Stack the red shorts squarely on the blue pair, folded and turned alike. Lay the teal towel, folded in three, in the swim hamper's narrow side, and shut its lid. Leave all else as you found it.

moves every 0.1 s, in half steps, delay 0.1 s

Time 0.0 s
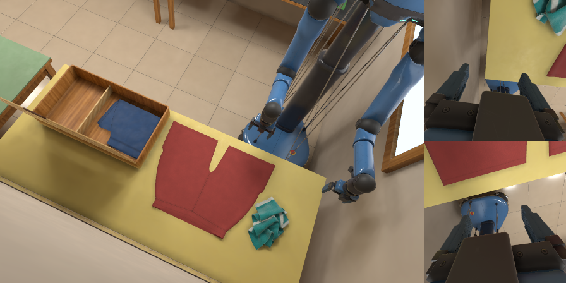C566 R593811396500600500412500547094e626775465 L673801313500600500412500547094e706760383

hold
R489492502499502502500
R471482504496508505500
R452470508493514508500
R436460513492516510500
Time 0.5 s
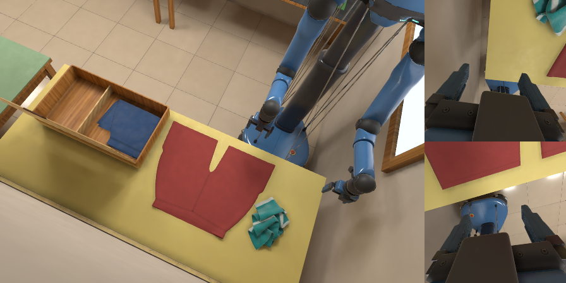C566 R589808396497600498414499550094e625775465 L673801313500600500412500547094e706760383

R427454514492518510500
R424454515491520512500
R424454515491520512500
R425454513491520512500
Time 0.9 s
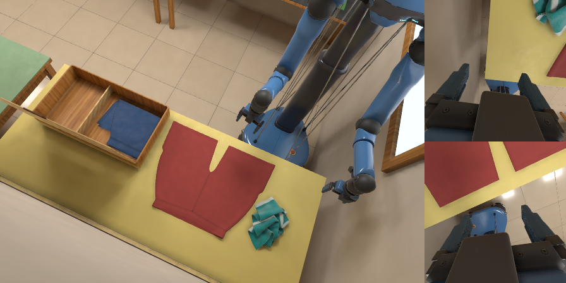C566 R573798400489599492422496563094e621774463 L673801313500600500412500547094e706760383

R425452513491520514500
R425452513491520514500
R424454515491520512500
R424454515493520512500
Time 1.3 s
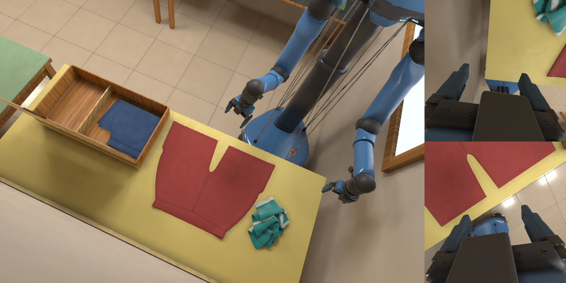C566 R556787403478597488433494574094e615773461 L673801313500600500412500547094e706760383

R424452515493520512500
R425454513491520512500
R424454515491520512500
R424452515491518514500
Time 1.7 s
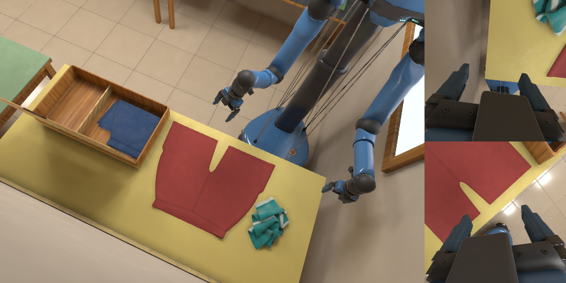C566 R539777406468594486446494584094e607770457 L673801313500600500412500547094e706760383

R426452516491518514500
R426452516491520512500
R424452515491520512500
R424452515491520512500
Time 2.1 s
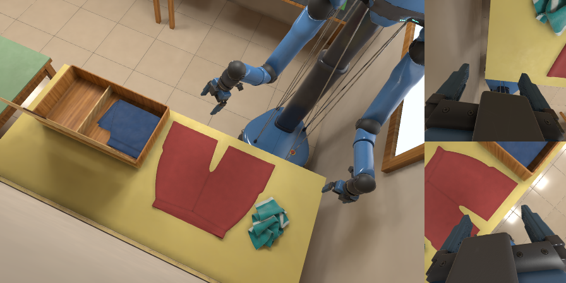C566 R522766410457589486460495591094e598766455 L673801313500600500412500547094e706760383

R426452518491520512500
R426452518491520514500
R438458514491516512500
R454468511493512508500
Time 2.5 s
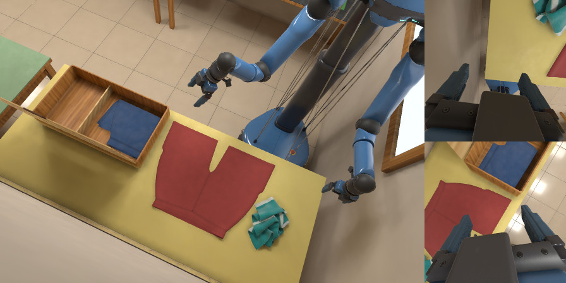C566 R505756414447584487475498597094e588760453 L673801313500600500412500547094e706760383

R475482506496508505500
R490492503
R500498500
hold
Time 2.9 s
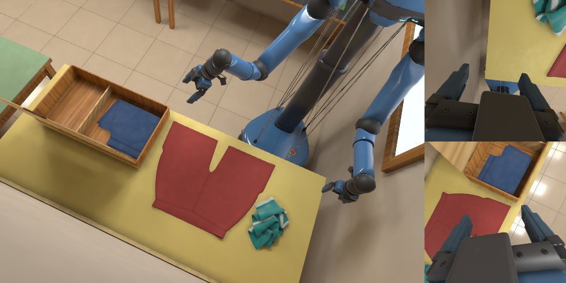C566 R500753415444582488479500598094e585757452 L673801313500600500412500547094e706760383

hold
hold
hold
B503500496
B507499490
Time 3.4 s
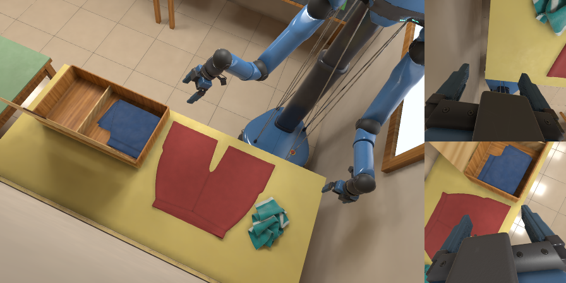C566 R500753415444582488479500598094e585757452 L673801313500600500412500547094e706760383

B511498483
B514497477
B518497472
B522496466
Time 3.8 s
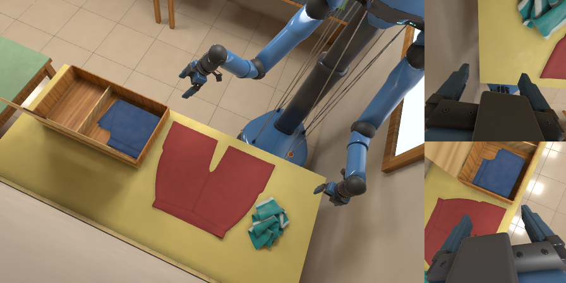C566 R494752422443582491485500599094e581757454 L660801310500600500415500552094e699760379

B525495461
B527495458
B529495455
B530494452
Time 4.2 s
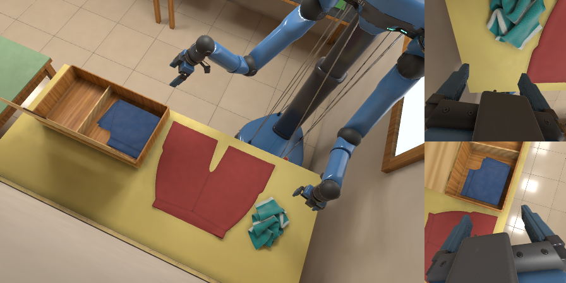C566 R481753438443582498497500600094e573757458 L633801306500600500422500562094e681760370

B531494451
L499498502 B532494450
B531494451
B530494452
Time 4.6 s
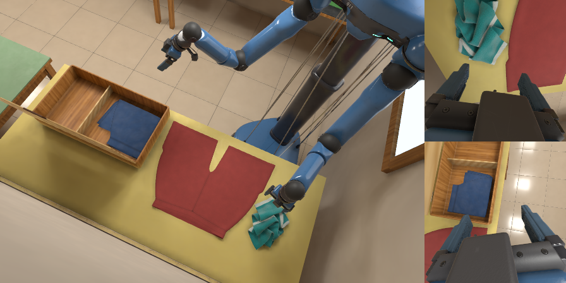C566 R469753459443582507513500599094e562757465 L598801306500600500432500573094e656760362

B529495455
B527495458
B524495462
B522496466
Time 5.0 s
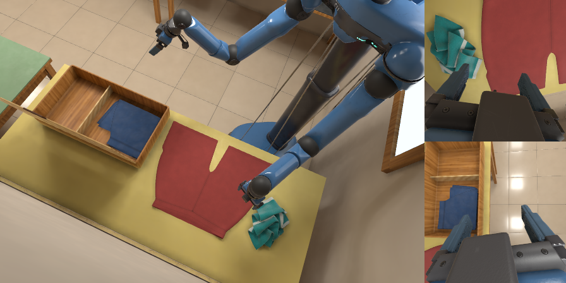C566 R461753480445582515526500596094e554757474 L568801310500600500443500582094e632760358

B518497471
B514498477
B511498484
B507499490
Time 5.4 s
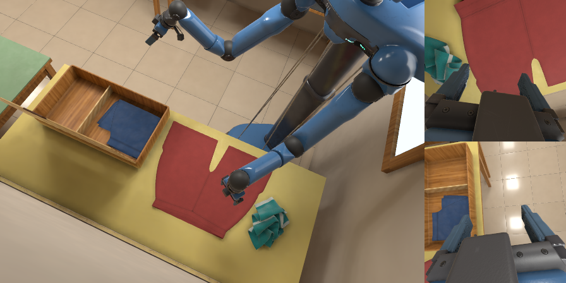C566 R457753493446582519534500594094e549757480 L549801315500600500450500587094e617760357

hold
hold
hold
hold
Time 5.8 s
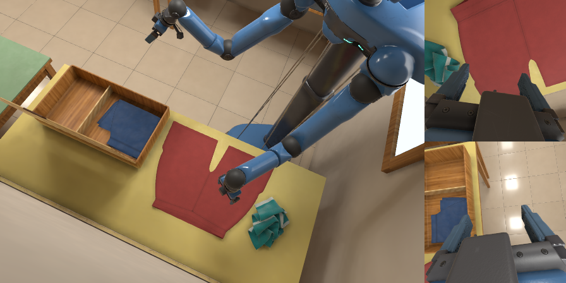C566 R457753495446582520535500594094e548757481 L547801316500600500451500587094e613760357

hold
hold
R498502499
R500510500e500510500 L500510500e500510500
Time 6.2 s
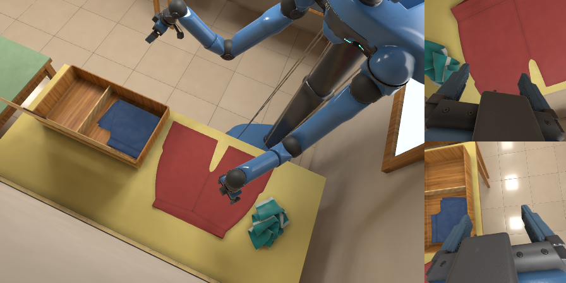C566 R457753495446582520535500594094e549757481 L547801316500600500451500587094e613760357

R502524501e500526500 L502524501e500526500
R502538501e500538500 L502538501e500538500
R500548500e504544499 L500548500e502542501
R500550500e504544499 L500550500e502542501
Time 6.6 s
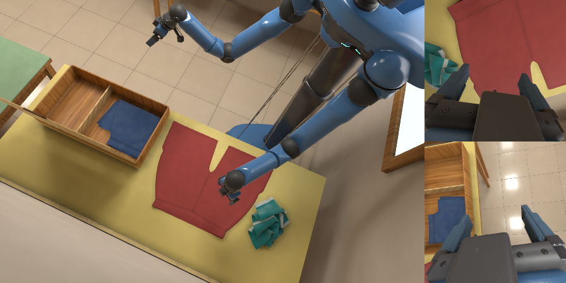C566 R457759495446582520535500594094e549762481 L548807316500600500451500587094e614765357

R500542500e502540501 L500542500e500540500
R500536500e500538500 L500538500e500538500
R502536501e500538500 L500536500e500538500
R502536501e498538499 L502536501e500540500
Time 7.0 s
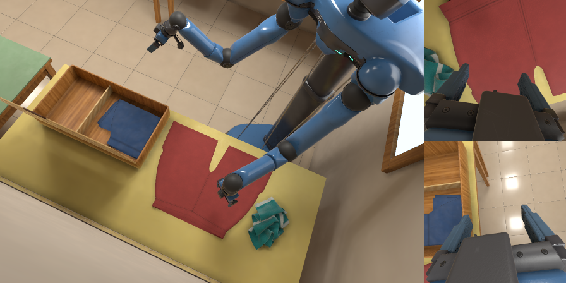C566 R457769495446582520535500594094e549772481 L547817316500600500451500587094e614774357

R500534500e497538501 L502534501e500540500
R500526500e494534500 L500526500e498538499
R500512500e494520500 L500512500e498522499
L500502500
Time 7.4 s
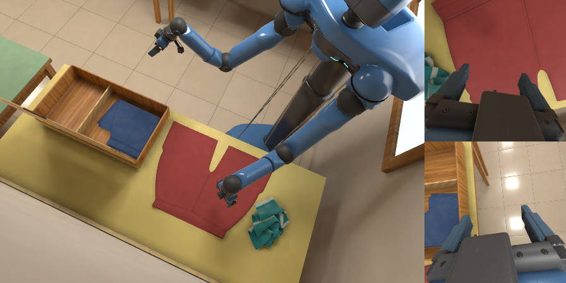C566 R457776495446582520535500594094e549780481 L548824316500600500451500587094e614783357

hold
hold
hold
R498504489501494496500
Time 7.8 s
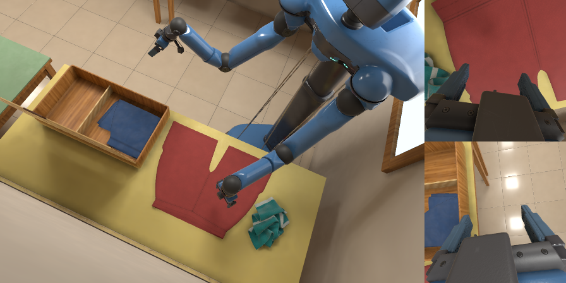C566 R457776495446582520535500594094e548781481 L548824316500600500451500587094e613784357

R496508475502486494500
R494512464503480491500
R492516457504476489500
R491516454504474489500
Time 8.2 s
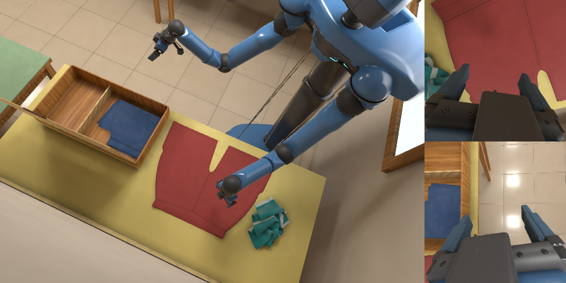C566 R456778489449585516524496597094e548780479 L547824316500600500451500587094e613784357

R491514454504472489500
R492514452505472487500
R492516452505472487500
R491516454504474489500
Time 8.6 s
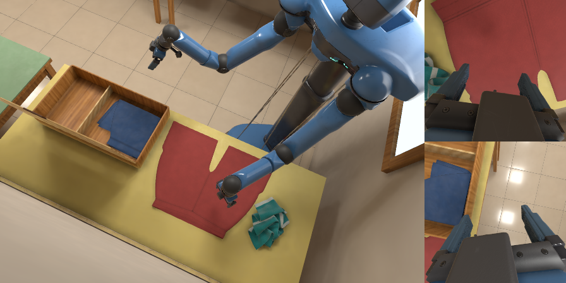C566 R454782478455589508502492600094e545778476 L548824316500600500451500587094e614784357

R493516455504474489500
R493514455504472489500
R493514455504472489500
R493516455505474487500
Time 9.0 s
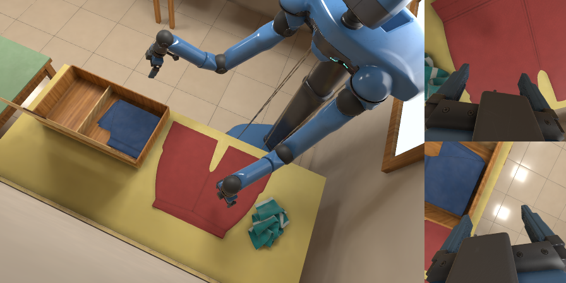C566 R452786468462592503480489597094e542775473 L548824316500600500451500587094e614784357

R493514455505474487500
R493514455504474489500
R492514457504474489500
R493514455504472489500
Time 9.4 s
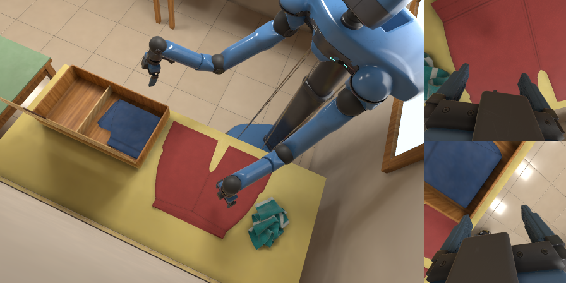C566 R450789458471596499460488591094e538770469 L547824316500600500451500587094e614784357

R493514455504472489500
R493514455504474489500
R494514457505474487500
R494514457505474487500
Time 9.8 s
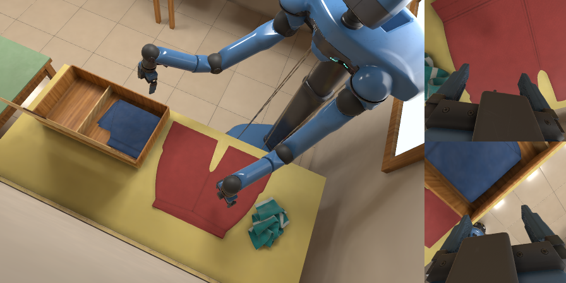C566 R448793448481598498441490580094e533764464 L548824316500600500451500587094e614784357

R492514457504474489500
R492514457504474489500
R492514457504472489500
R492512457504472489500
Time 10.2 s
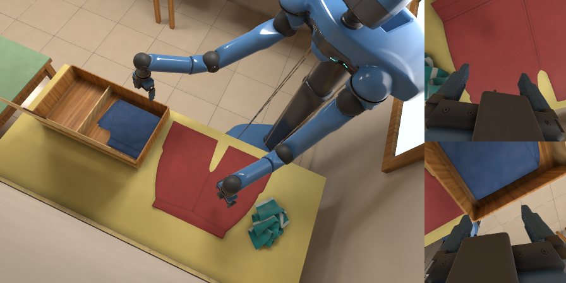C566 R446796438491600498425494565094e528755459 L548824316500600500451500587094e614784357

R492512457504474489500
R493510466503480491500
R497506478502488494500
R502502490499494497500
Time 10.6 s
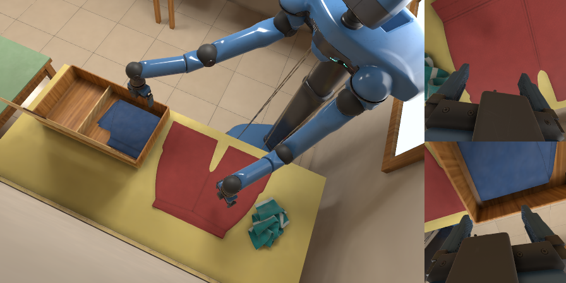C566 R444799430500600500414499551094e522737453 L547824316500600500451500587094e614784357

hold
R501500503500500500500
hold
B499501500
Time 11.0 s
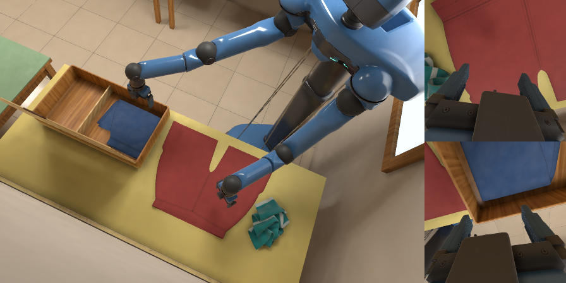C566 R445799429500600500413500549094e521733452 L548824316500600500451500587094e614784357

B492504502
B479511506
B466518510
B459521513
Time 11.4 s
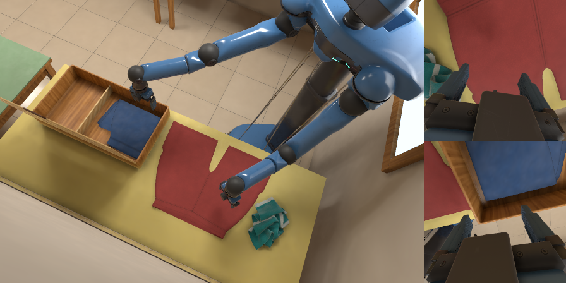C566 R450801427501600500412501548094e525733451 L554825315501600500450501586094e619784357

B459521513
R506492500 B465519511
B476513507
B490505503
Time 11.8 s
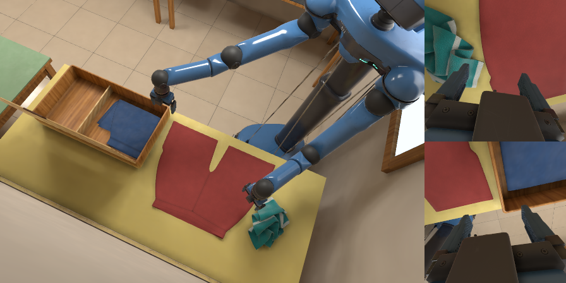C566 R474797420499600500411499545094e545733447 L582823312499600500447499585094e642784356

hold
hold
hold
hold
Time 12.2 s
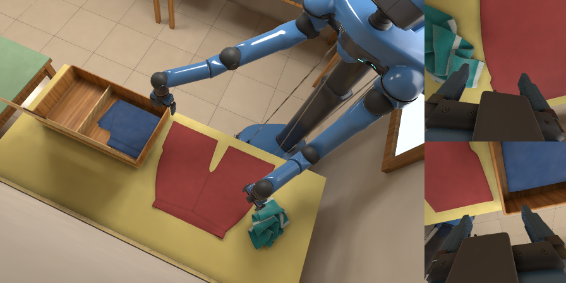C566 R471801420501600500411501545094e547733447 L580825312501600500446500584094e645784357

hold
hold
hold
hold
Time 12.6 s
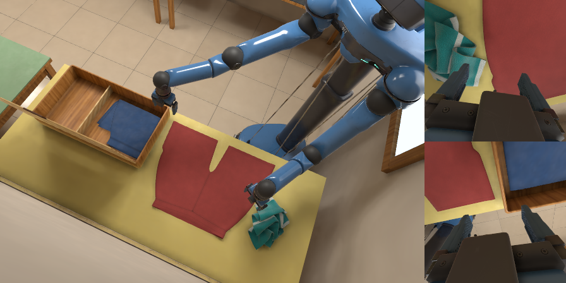C566 R474798420500600500411500545094e547732447 L582824312500600500446500584094e645784357

hold
R512502496497500501500 L497500497499498502500
R531500492495500502500 L496498492497498503500
R539502493495498502495 L495496490496498505494
